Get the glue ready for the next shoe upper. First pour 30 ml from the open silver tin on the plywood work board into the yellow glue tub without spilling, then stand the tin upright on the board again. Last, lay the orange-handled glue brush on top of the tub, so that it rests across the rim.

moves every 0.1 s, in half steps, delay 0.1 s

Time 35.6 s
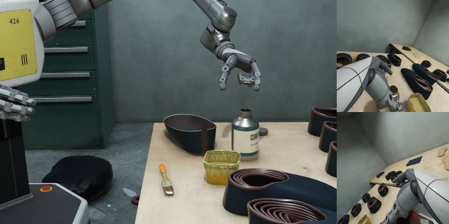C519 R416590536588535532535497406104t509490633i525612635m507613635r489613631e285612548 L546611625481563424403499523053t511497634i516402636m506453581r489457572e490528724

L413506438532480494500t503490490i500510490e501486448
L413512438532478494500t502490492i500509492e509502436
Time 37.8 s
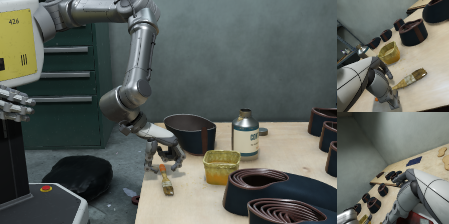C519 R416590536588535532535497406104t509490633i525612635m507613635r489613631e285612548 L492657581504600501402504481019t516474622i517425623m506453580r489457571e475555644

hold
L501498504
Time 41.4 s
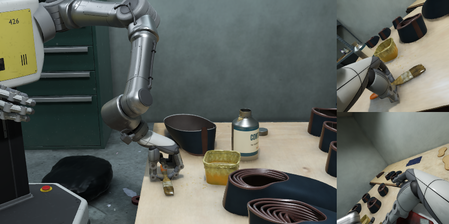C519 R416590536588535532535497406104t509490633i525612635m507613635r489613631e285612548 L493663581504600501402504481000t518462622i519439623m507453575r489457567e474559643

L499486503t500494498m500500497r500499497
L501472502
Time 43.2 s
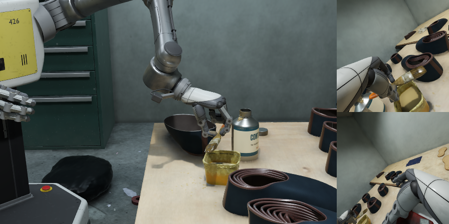C519 R416590536588535532535497406104t509490633i525612635m507613635r489613631e285612548 L531633581531595491410532529000t518462622i519440623m507452568r489454561e482537660

hold
hold
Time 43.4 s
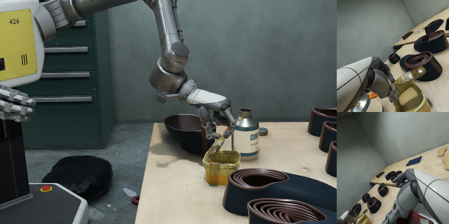C519 R416590536588535532535497406104t509490633i525612635m507613635r489613631e285612548 L532633581530595490410531532000t518462622i519440623m507452568r489454561e483537661

hold
Lt500492497i501505498m500499500r500499500
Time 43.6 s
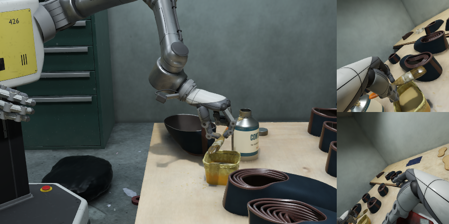C519 R416590536588535532535497406104t509490633i525612635m507613635r489613631e285612548 L532633581530595490410531531000t518462622i519440623m507452568r489454561e483538661

L498500501
hold
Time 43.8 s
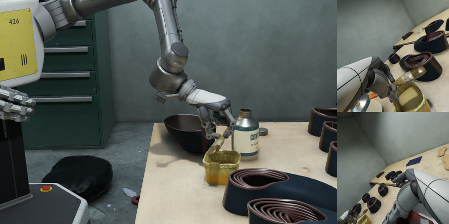C519 R416590536588535532535497406104t509490633i525612635m507613635r489613631e285612548 L532634581530595490410531531000t518462622i519439623m507452568r489454560e483538661

L499500503
hold
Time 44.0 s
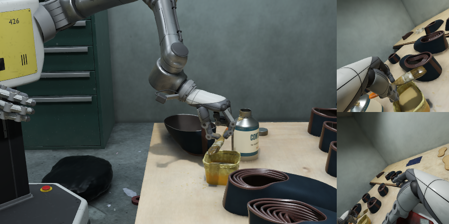C519 R416590536588535532535497406104t509490633i525612635m507613635r489613631e285612548 L532634581530595490410531531000t518462622i519439624m507451568r489454561e483538661

hold
hold
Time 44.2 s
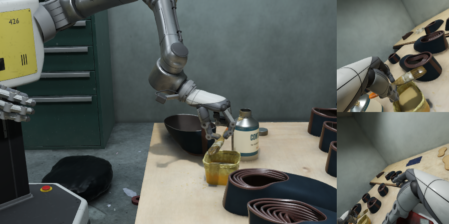C519 R416590536588535532535497406104t509490633i525612635m507613635r489613631e285612548 L532634581530595490410531531000t518462622i519439624m507451568r489454561e483538661

L500510500504500509500
L500524500507500517500
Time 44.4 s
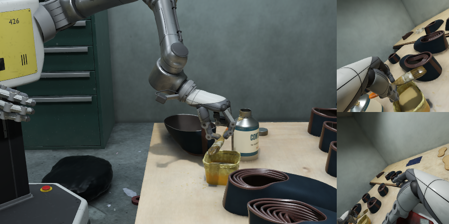C519 R416590536588535532535497406104t509490633i525612635m507613635r489613631e285612548 L532634581530595490410531531000t518462622i519439624m507451568r489454561e483538661

L503532501506500521500
L503532503506500521500
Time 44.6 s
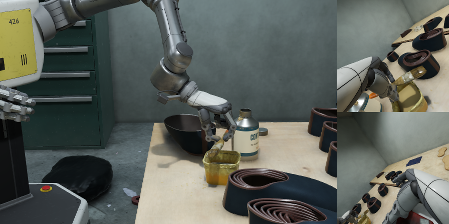C519 R416590536588535532535497406104t509490633i525612635m507613635r489613631e285612548 L532636581524597492409525532000t518462622i519439624m507451568r489454561e483540661

L501530504505500517500
L501528502504500516500
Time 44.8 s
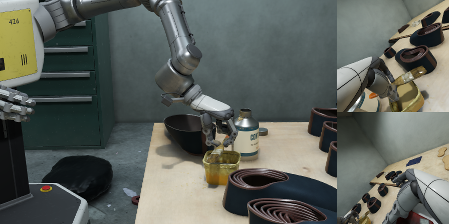C519 R416590536588535532535497406104t509490633i525612635m507613635r489613631e285612548 L532640581516599495407517532000t518462622i519439624m507451568r489454561e485543661

L501524502503500512500
L501518502501500508500
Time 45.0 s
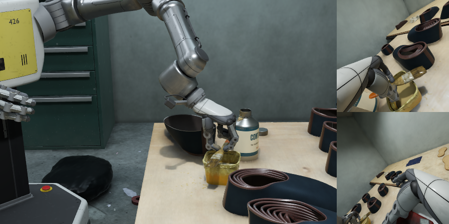C519 R416590536588535532535497406104t509490633i525612635m507613635r489613631e285612548 L532644581511599497406511532000t518462622i519439624m507451568r489454561e486547662

L499510503
hold
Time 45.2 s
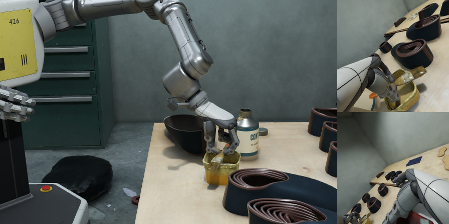C519 R416590536588535532535497406104t509490633i525612635m507613635r489613631e285612548 L532646581507600498406508532000t518462622i519439624m507451568r489454561e486549662

hold
hold
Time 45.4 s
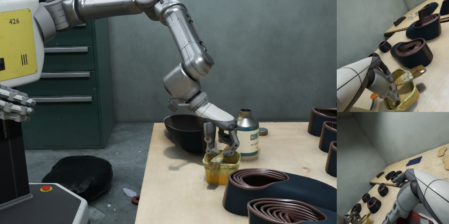C519 R416590536588535532535497406104t509490633i525612635m507613635r489613631e285612548 L532646581507600498406507533000t518462622i519439624m507451568r489454561e486549662

Lt500494498i500504498
Lt500498499i500502499
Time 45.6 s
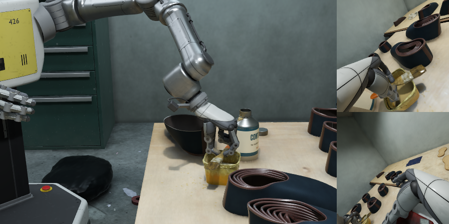C519 R416590536588535532535497406104t509490633i525612635m507613635r489613631e285612548 L532646581507600498406507533000t518462622i519439624m507451568r489454561e486549662

Lt500501500i500499500
hold
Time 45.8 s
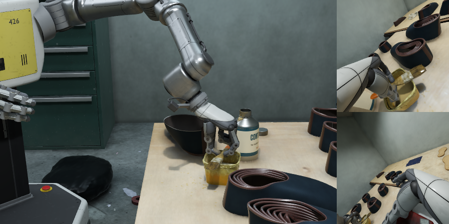C519 R416590536588535532535497406104t509490633i525612635m507613635r489613631e285612548 L532646581507600498406507533001t518462622i519439624m507451568r489454561e486549662

Lt500501500i500499500
Lt500501500i500499500
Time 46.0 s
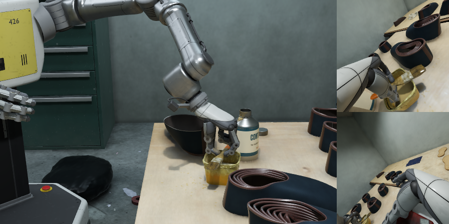C519 R416590536588535532535497406104t509490633i525612635m507613635r489613631e285612548 L532646581507600498406508533002t517463622i519438624m507451568r489454561e486549662

Lt500503500i500497500
Lt499507500i499493500m500501503r500501503
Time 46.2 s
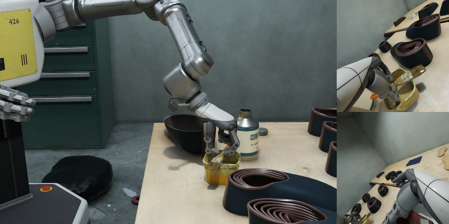C519 R416590536588535532535497406104t509490633i525612635m507613635r489613631e285612548 L532646581507600498406508533003t517463622i519437624m507451568r489454561e486549662

Lt499509500i499490500m500502507r500502506
Lm500502508r500503507
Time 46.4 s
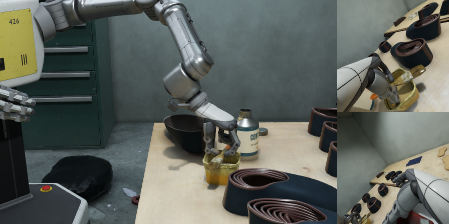C519 R416590536588535532535497406104t509490633i525612635m507613635r489613631e285612548 L532646581507600498406508533007t517466622i519434624m507451569r489454561e486549662

Lm500501508r500502507
Lt500501500
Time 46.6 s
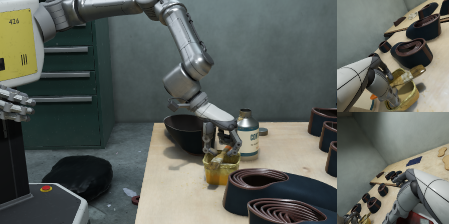C519 R416590536588535532535497406104t509490633i525612635m507613635r489613631e285612548 L532646581507600498406508533015t516472622i518428624m507453574r489456566e486549662

L501496502m500500503r500500503
L501482502
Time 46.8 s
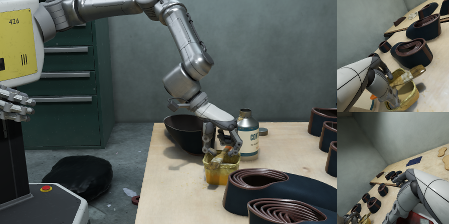C519 R416590536588535532535497406104t509490633i525612635m507613635r489613631e285612548 L532646581507600498406508533016t516473622i518427624m507453578r489457570e486549662

L499466503m500500501
L494450507
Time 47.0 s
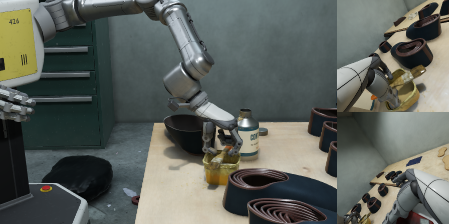C519 R416590536588535532535497406104t509490633i525612635m507613635r489613631e285612548 L532645581507600498406507533016t516473622i518427624m507453579r489457571e486549662

L489438511497500499500t500501500i500498500
L478430522493500494500t499505500i499495500
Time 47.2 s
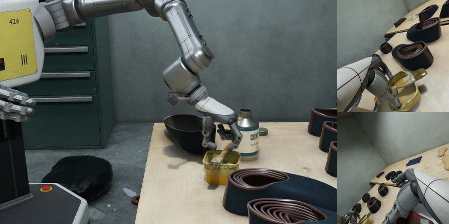C519 R416590536588535532535497406104t509490633i525612635m507613635r489613631e285612548 L531640581507600497406508533016t516473622i518427624m507453580r489457571e486545664

L468424532492500490500t499508500i499492499
L459424542489500489500t498510503i499490502e490422540
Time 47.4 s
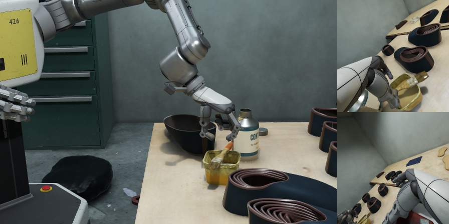C519 R416590536588535532535497406104t509490633i525612635m507613635r489613631e285612548 L530633583509599495406510532019t516474622i518424624m507453580r489457571e486539667

L457426548488500487500t497513507i499489506
L456430546488500487500t497513508i500494507
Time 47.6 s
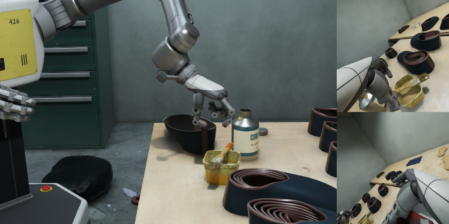C519 R416590536588535532535497406104t509490633i525612635m507613635r489613631e285612548 L526625587513599491407516532028t515480623i517418624m507453580r489457571e486530672

L459436542489500489500t499506505i500495505
L466448538492498490500t500502501
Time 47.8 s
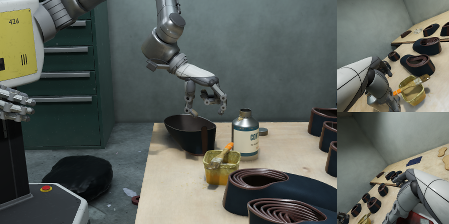C519 R416590536588535532535497406104t509490633i525612635m507613635r489613631e285612548 L521618591518597486408522531040t513489629i516411629m507453580r489457571e484523677

L473458530493498492500t500501500
L483476517t500501500
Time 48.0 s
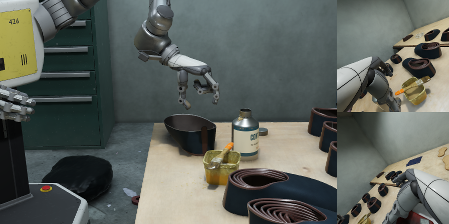C519 R416590536588535532535497406104t509490633i525612635m507613635r489613631e285612548 L518612595522596483408526530042t512490631i516410631m507453580r489457571e483518682

L495490509t500499500
L499498503
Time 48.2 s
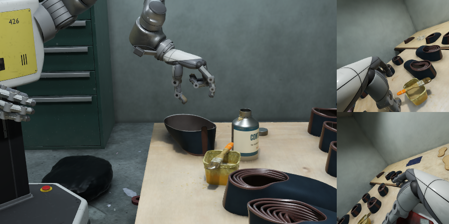C519 R416590536588535532535497406104t509490633i525612635m507613635r489613631e285612548 L516609597524595481409529529043t512491631i516409632m507453580r489457571e483516684

hold
hold
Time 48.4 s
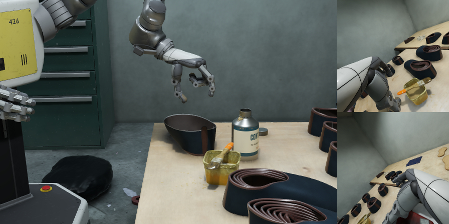C519 R416590536588535532535497406104t509490633i525612635m507613635r489613631e285612548 L516609597523595481409528529042t512490631i516409632m507453580r489457571e483516684

hold
hold
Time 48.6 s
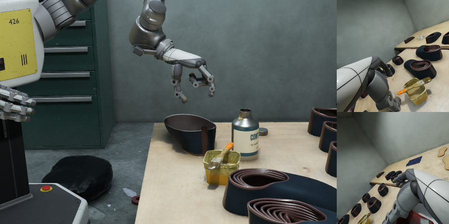C519 R416590536588535532535497406104t509490633i525612635m507613635r489613631e285612548 L516609597523595481409528529042t512489630i516409632m507453580r489457571e483516684

hold
hold
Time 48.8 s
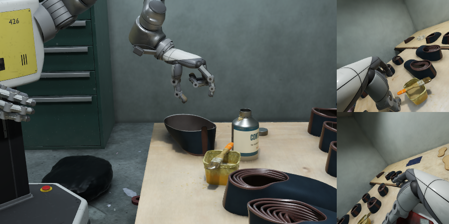C519 R416590536588535532535497406104t509490633i525612635m507613635r489613631e285612548 L516609597523595481409528529042t512489630i516409632m507453580r489457571e483516684

hold
hold
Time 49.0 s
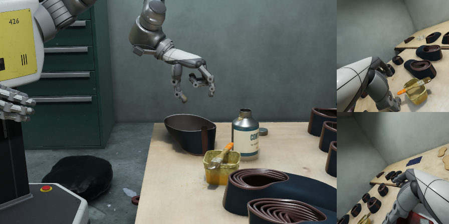C519 R416590536588535532535497406104t509490633i525612635m507613635r489613631e285612548 L516609597523595481409528529042t512489630i516409632m507453580r489457571e483516684

hold
hold
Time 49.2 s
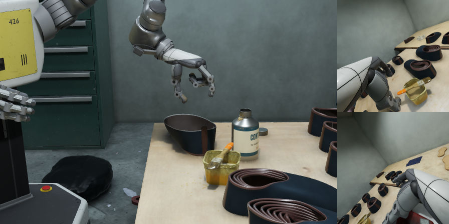C519 R416590536588535532535497406104t509490633i525612635m507613635r489613631e285612548 L516609597523595481409528529042t512489630i516409632m507453580r489457571e483516684

hold
hold
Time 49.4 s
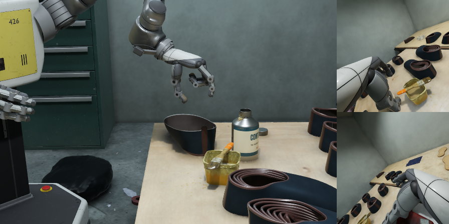C519 R416590536588535532535497406104t509490633i525612635m507613635r489613631e285612548 L516609597523595481409528529042t512489630i516409632m507453580r489457571e483516684

hold
hold
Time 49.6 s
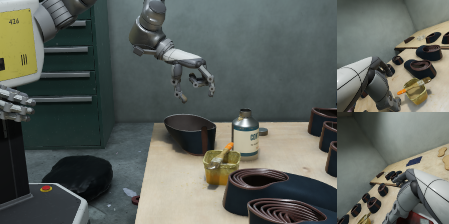C519 R416590536588535532535497406104t509490633i525612635m507613635r489613631e285612548 L516609597523595481409528529042t512489630i516409632m507453580r489457571e483516684

done
